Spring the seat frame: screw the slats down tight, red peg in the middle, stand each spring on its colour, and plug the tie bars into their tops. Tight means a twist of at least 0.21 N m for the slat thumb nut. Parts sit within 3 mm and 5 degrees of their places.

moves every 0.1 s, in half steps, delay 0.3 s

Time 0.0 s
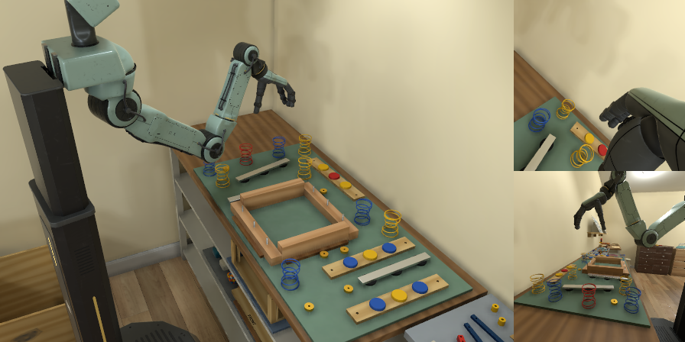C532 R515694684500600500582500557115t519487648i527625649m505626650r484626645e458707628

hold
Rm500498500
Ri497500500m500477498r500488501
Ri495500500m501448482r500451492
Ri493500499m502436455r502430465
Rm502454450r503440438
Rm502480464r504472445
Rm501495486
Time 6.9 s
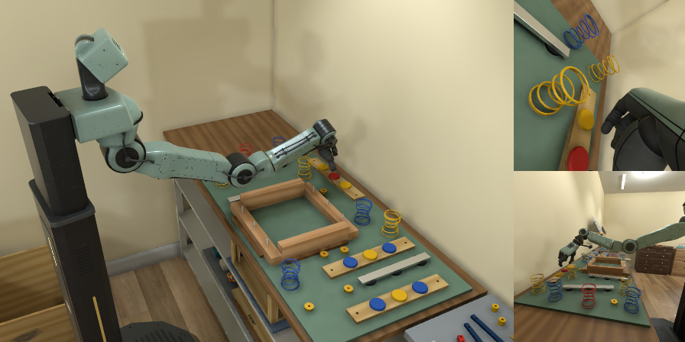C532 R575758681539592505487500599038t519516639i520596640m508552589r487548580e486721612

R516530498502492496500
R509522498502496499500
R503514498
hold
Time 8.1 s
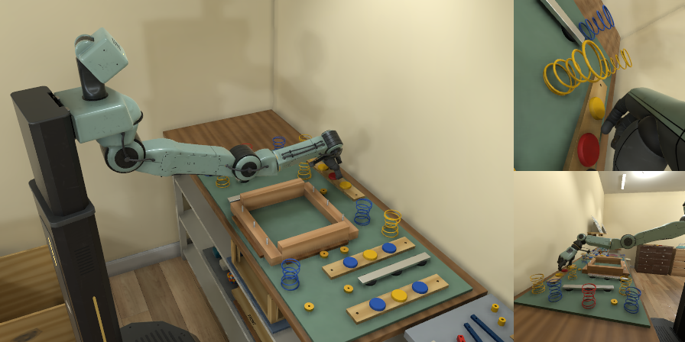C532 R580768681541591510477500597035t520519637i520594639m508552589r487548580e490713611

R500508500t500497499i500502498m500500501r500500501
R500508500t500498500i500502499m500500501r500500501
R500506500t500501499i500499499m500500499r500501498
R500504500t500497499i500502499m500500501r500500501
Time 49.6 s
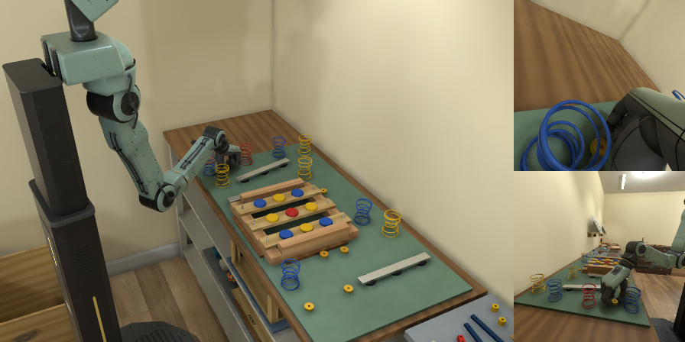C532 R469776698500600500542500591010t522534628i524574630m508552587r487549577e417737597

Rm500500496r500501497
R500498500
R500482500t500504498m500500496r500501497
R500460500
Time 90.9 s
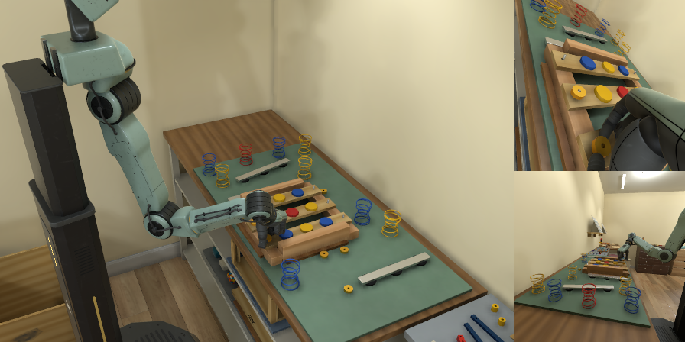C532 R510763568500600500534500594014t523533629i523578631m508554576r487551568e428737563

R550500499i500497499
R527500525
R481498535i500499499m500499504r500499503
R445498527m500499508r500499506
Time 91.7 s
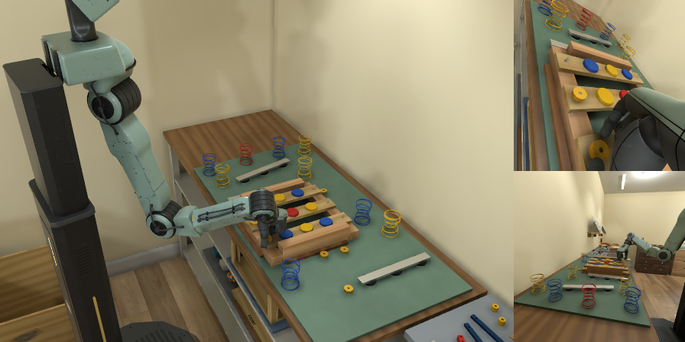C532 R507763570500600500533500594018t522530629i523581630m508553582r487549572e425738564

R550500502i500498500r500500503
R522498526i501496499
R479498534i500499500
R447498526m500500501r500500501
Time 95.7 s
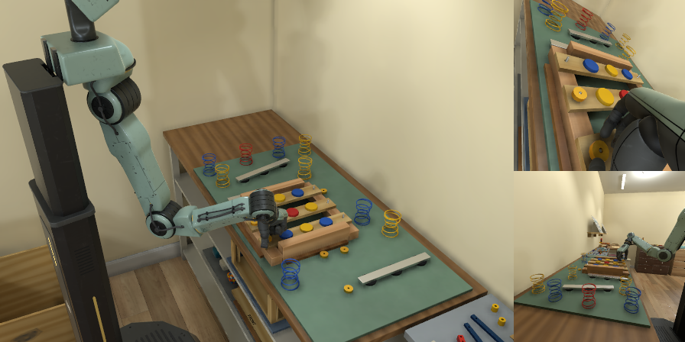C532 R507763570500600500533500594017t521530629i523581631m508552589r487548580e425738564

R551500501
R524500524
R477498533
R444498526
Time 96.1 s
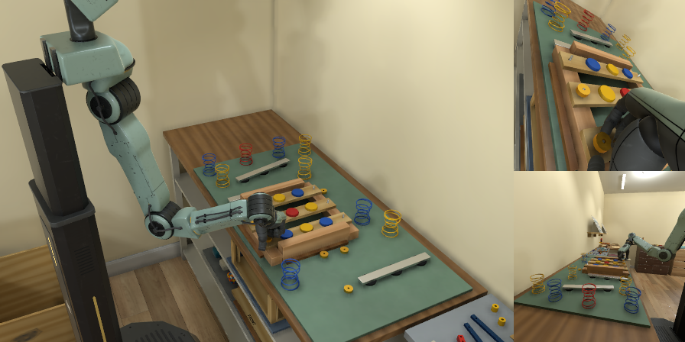C532 R513763565500600500533500594017t522531629i523583631m508552589r487548580e432736562

R450500501t501501500
R478500474t501502499
R521502466
R556502474
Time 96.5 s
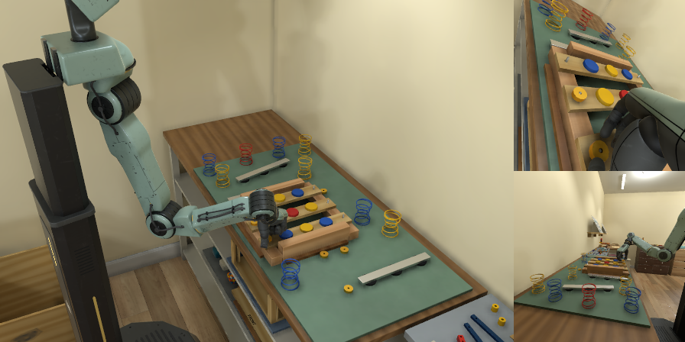C532 R507763570500600500533500594017t522530629i523581631m508552589r487548580e425738564

R551500501
R524500524
R479498534
R445498527
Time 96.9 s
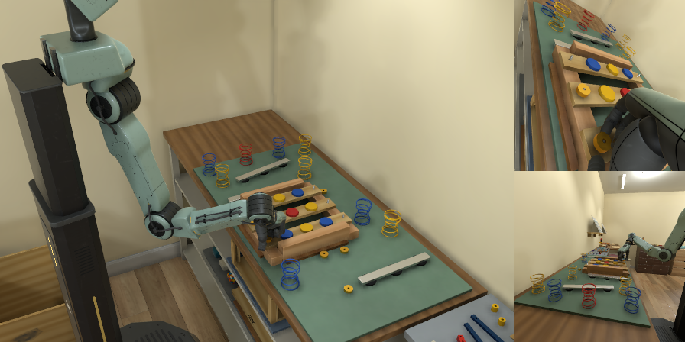C532 R513763565500600500533500594017t522531628i523583631m508552589r487548580e432736562

R449500499
R476500476
R521500466
R554502471
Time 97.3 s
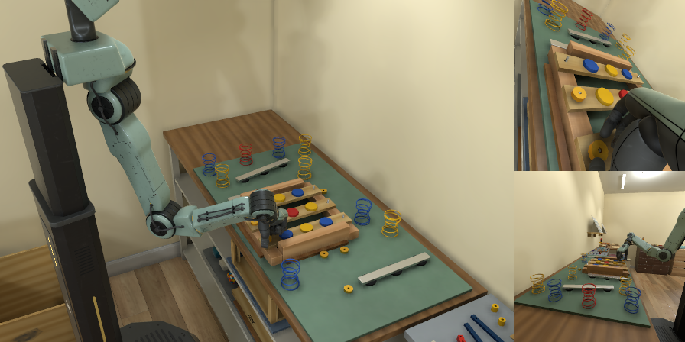C532 R507763570500600500533500594017t521530629i523581631m508552589r487548580e426738564

R544500481
R517500489
hold
hold
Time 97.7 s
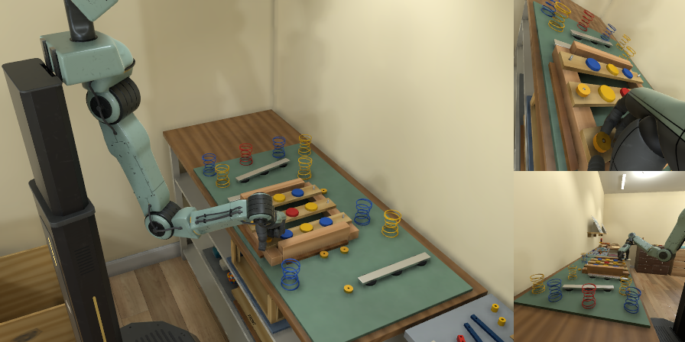C532 R512763565500600500533500594018t522531628i522584631m508552589r487548580e432736561

R506500521
R507500538
R478500537
R448500525
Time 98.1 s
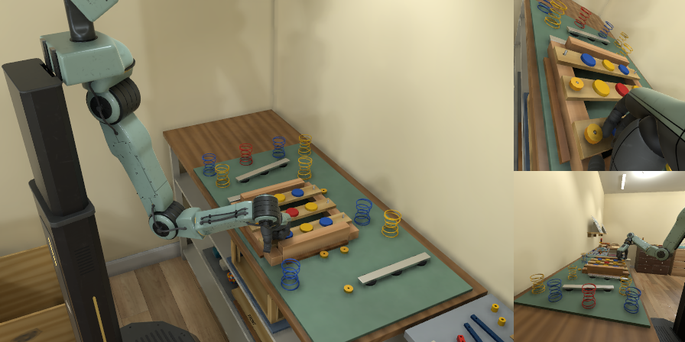C532 R513763564500600500534500594016t522531628i523582631m508552589r487548580e432736561

R449500499t502501500
R474500477t502502500
R521500468
R556502474
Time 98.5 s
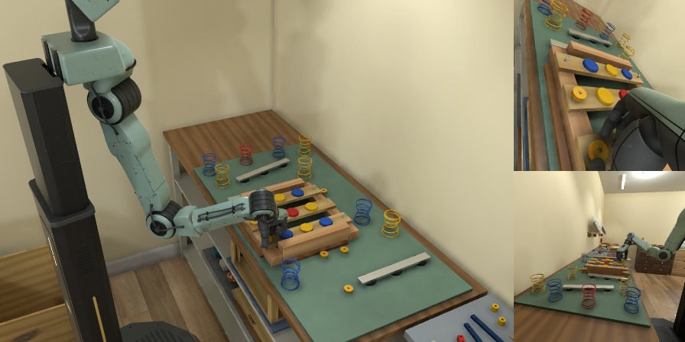C532 R507763570500600500533500594017t521530629i523581631m508552589r487548580e425738564

R552500498
R521500524t500499500
R477498536
R445498527
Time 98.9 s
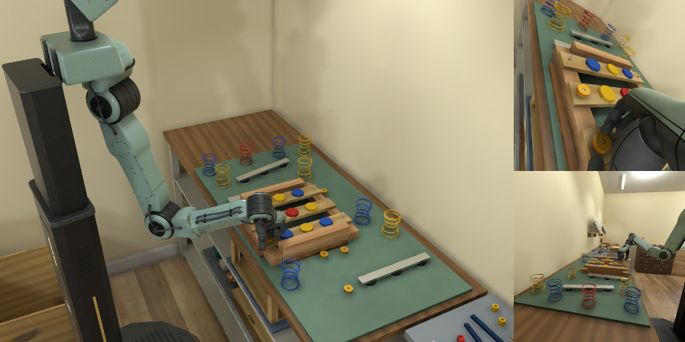C532 R513763565500600500533500594017t522532629i523583631m508552589r487548580e432736562

R450500498
R478500474t501503499
R523500467t500501500
R556502474
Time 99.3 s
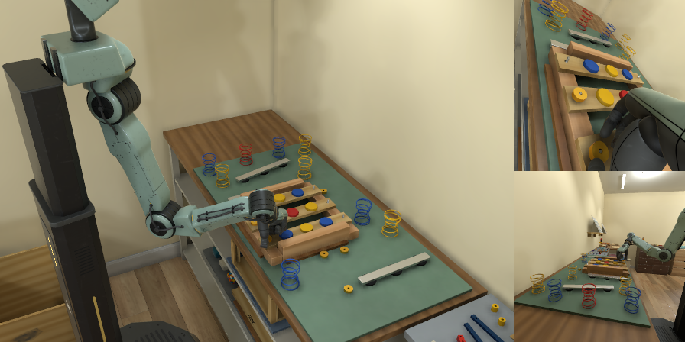C532 R507763570500600500533500594018t522530629i523581631m508552589r487548580e425738564

R550502499
R524500524
R479498534
R445498527
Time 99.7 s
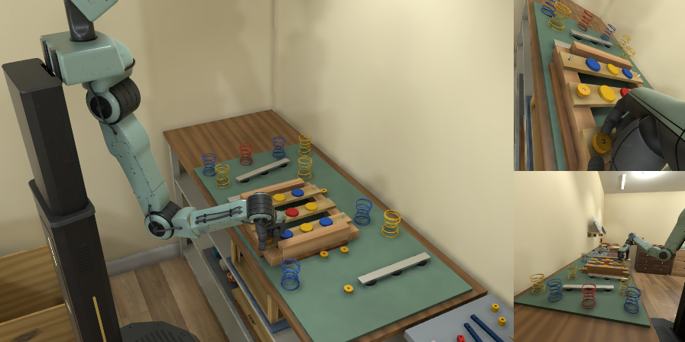C532 R513763565500600500533500594017t522531629i523583631m508552589r487548580e432736562

R449500499
R478500474t502502499
R521500466
R555502473
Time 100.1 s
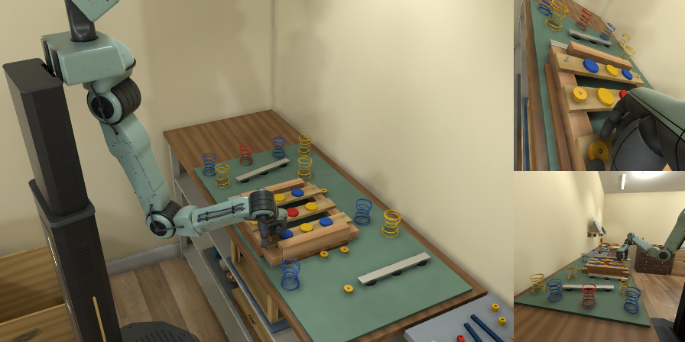C532 R507763570500600500533500594018t521530630i523581631m508552589r487548580e425738564

R552502498
R524500524
R479498534
R445498527
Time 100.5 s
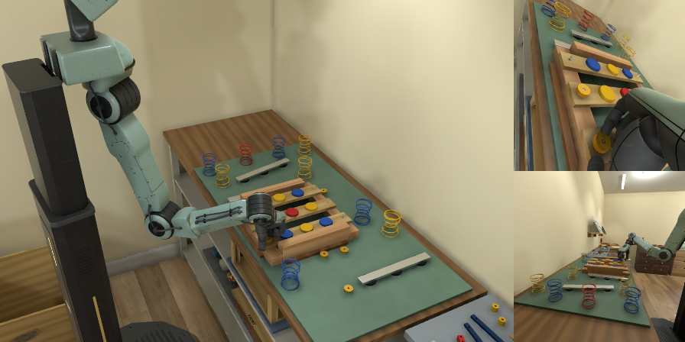C532 R513763565500600500533500594018t522531629i523583631m508552589r487548580e432736562

R450500501
R478500474
R521500466
R553502474
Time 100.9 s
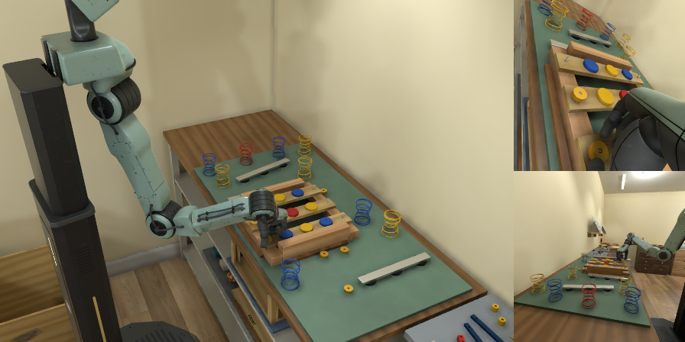C532 R507763570500600500533500594018t522530629i523581631m508552589r487548580e425738564

R550502499
R524500524i500496499
R479498534
R447498526
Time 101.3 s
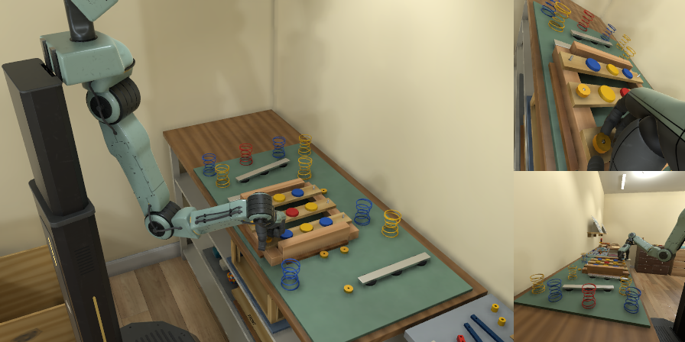C532 R513763565500600500533500594018t523531629i523583631m508552589r487548580e432736562

R450500501i500501500
R478500474t501503499
R521502466t500501500
R555502473
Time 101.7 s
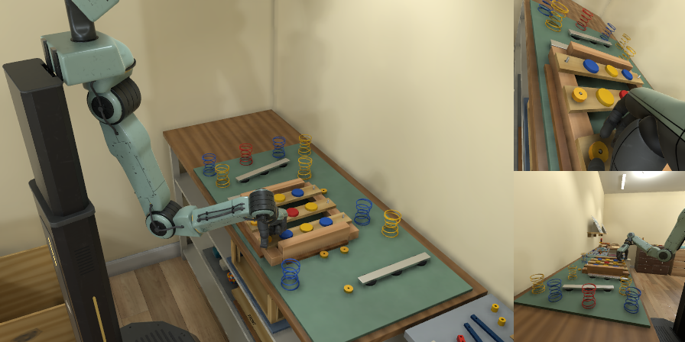C532 R507763570500600500533500594018t522530629i523581630m508552589r487548580e425738564

R550500499i500497500
R522500526i500495499
R479500534i500498500
R447498526
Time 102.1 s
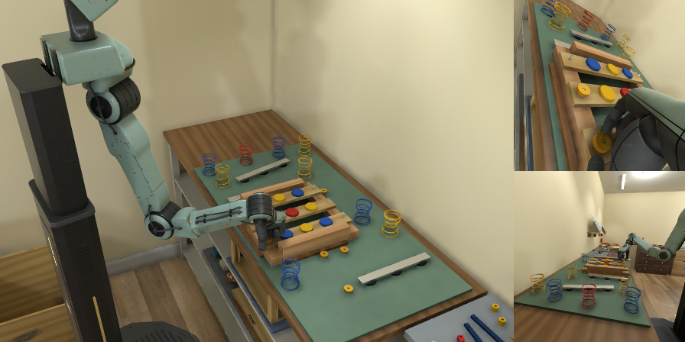C532 R513763565500600500533500594017t522531629i523584631m508552589r487548580e432736562

R452500500i500501500
R478500474t502502499
R521500466
R553502474
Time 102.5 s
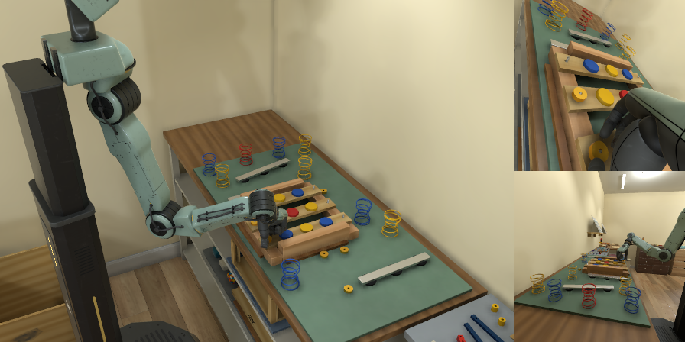C532 R507763570500600500533500594017t522530629i523581631m508552589r487548580e425738564

R550502499t499500500i500497499
R524500524i500496499
R479498534
R445498527
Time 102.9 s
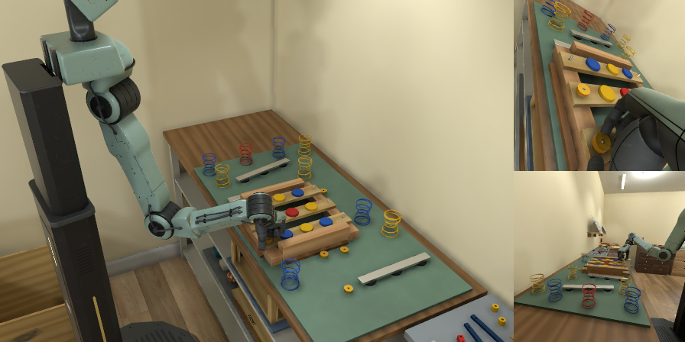C532 R513763565500600500533500594018t523531629i523584631m508552589r487548580e432736562

R450500501t502501500
R478500474t502503499
R521500466t501501500
R555502473
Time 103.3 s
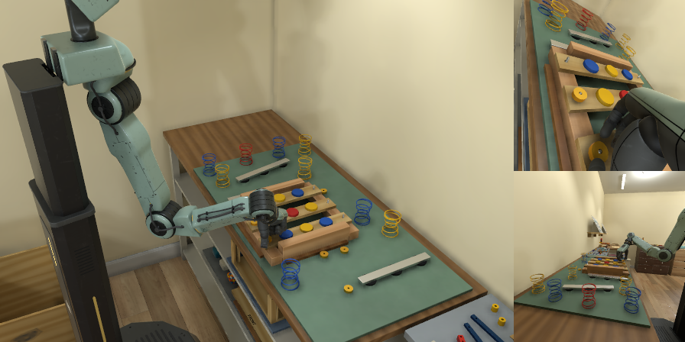C532 R507763570500600500533500594018t521530629i523581630m508552589r487548580e425738564

R552502498
R524500524
R479498534
R445498527
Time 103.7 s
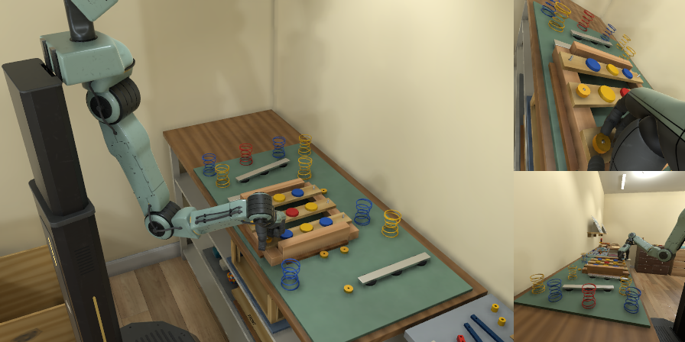C532 R513763565500600500533500594017t522531629i523583631m508552589r487548580e432736562

R450500501
R476502476t502502499
R521502466
R553500474
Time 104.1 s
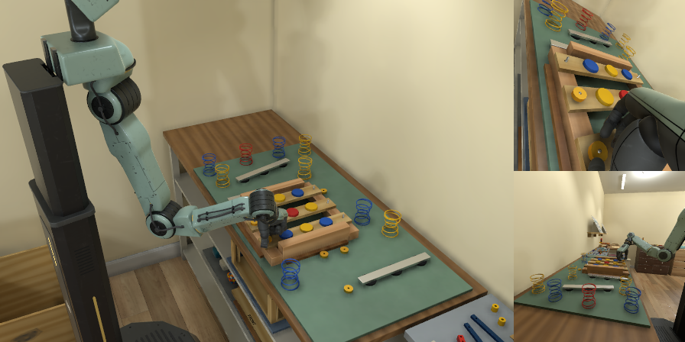C532 R507763570500600500533500594017t522530629i523581630m508552589r487548580e425738564

R556498497
R528502524
R480500533
R445498527
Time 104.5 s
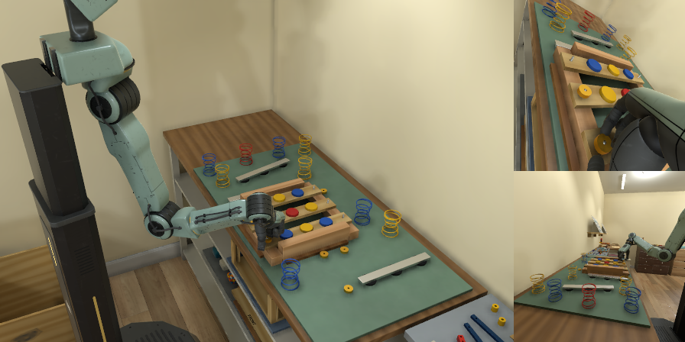C532 R512763566500600500533500594017t523531629i523583631m508552589r487548580e432736562

R447498500
R474502477
R523502467
R555500473
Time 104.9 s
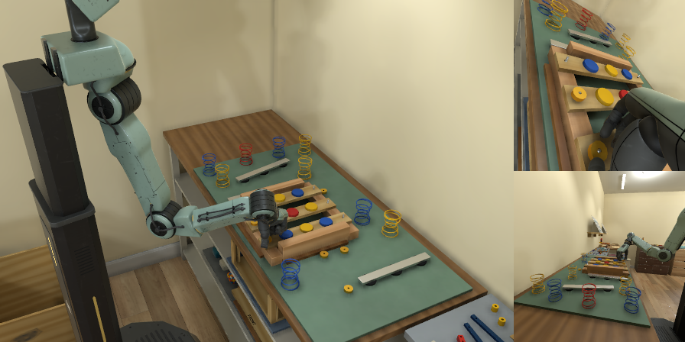C532 R507763570500600500533500594017t522530629i523581630m508552589r487548580e425738564

R554500498
R526502523
R480498533
R448496528
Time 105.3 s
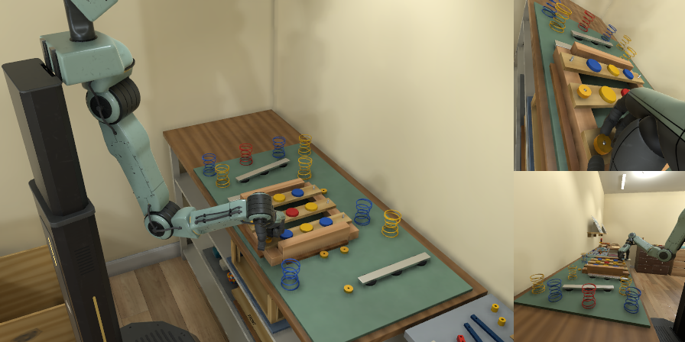C532 R512763565500600500533500594017t523531629i523583631m508552589r487548580e432736562

R466500506
R501502489
R515500486
hold
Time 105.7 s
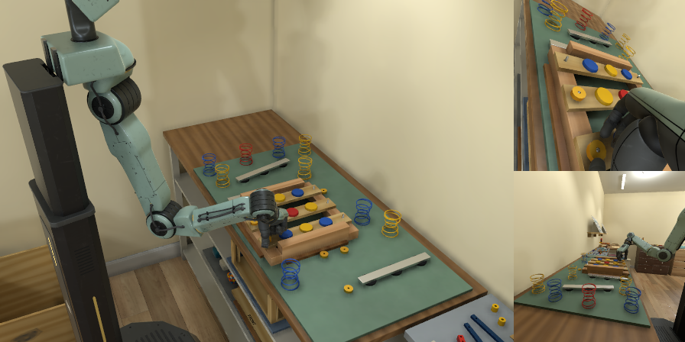C532 R508763570500600500533500594017t521530629i523581630m508552589r487548580e427737564

R499500498
R497500500
Rt500501500i500498500
R500500500t500504500i501495500
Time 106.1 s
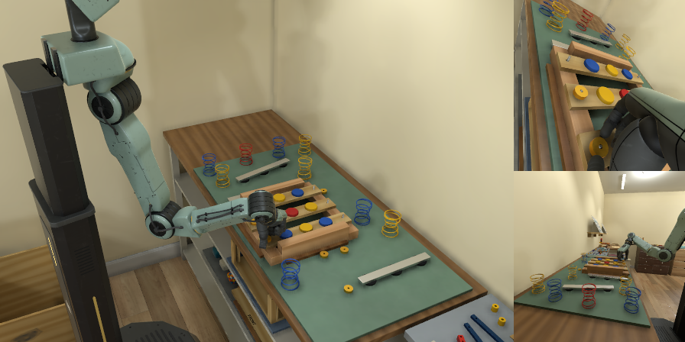C532 R510763568500600500533500594016t522531629i523581630m508552589r487548580e429737563

R498500501t500504500
R497500502t500504500i501495500
R497500502500502500500t500499500i500499500
R498500501500516500500t501504497i501494497m500500499r500500499
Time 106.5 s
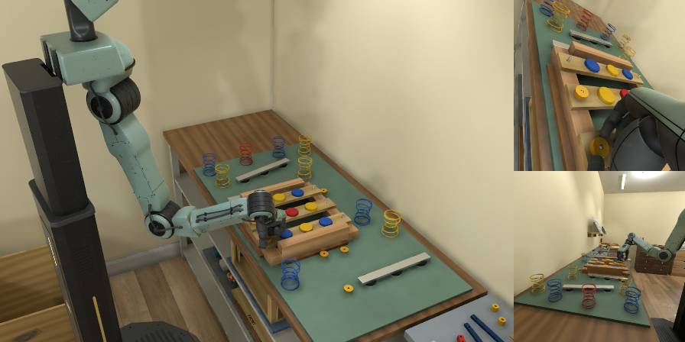C532 R510763568500600500533500594013t523533629i523578631m508552589r487548580e428737563

R500500500500530500500t501511495i502488494m500500496r500500496
R500500497500536500500t501513494i502486493
R499498498500538500500t501514495m500500496r500500496
R499498498499538498500t503515494i503486493m500500496r500500497
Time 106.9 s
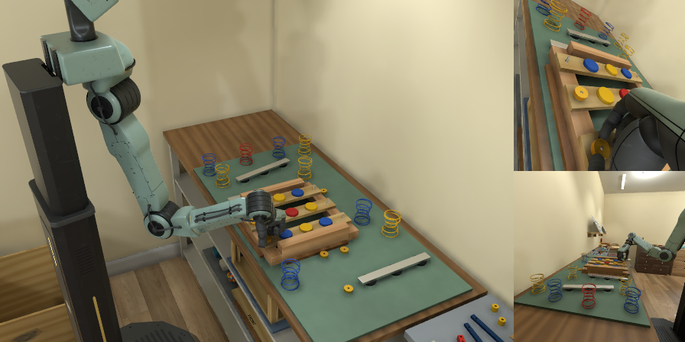C532 R509763569500600500541500591010t523535628i524576630m508552589r487548579e425738564

R500498497500538497500m500500496r500500497
R500500497502538499500t505517493i503483492m500500496r500500497
R502500499500538500500m500500496r500501497
R502500499500538500500
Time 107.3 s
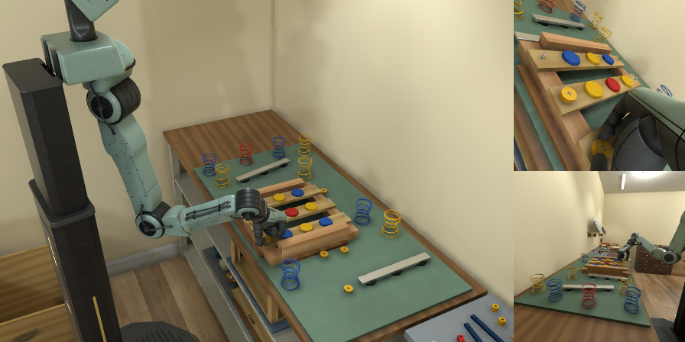C532 R509763569500600500565500576009t520536628i525576630m508553583r487549574e417739567

R500500497500538500500m500500497r500501497
R500500497499538498500
R500500497499538498500t506517492m500501498r500501498
R499500496500540500500
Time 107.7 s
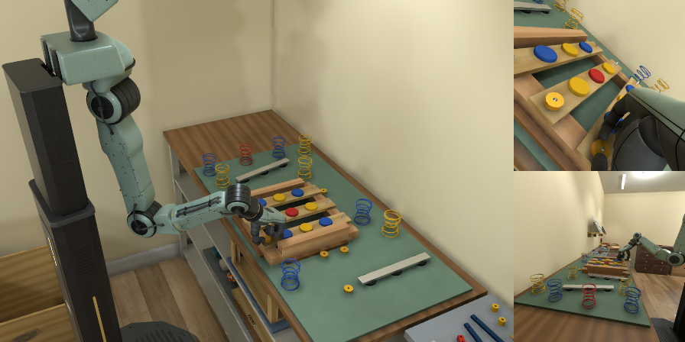C532 R509763569500600500584500554008t519536629i525575631m508553579r487549571e411740570

R499500496500540500500t507517492m500501499r500502499
R501500494500540500500
R499500496500538500500
R499500496498528501500
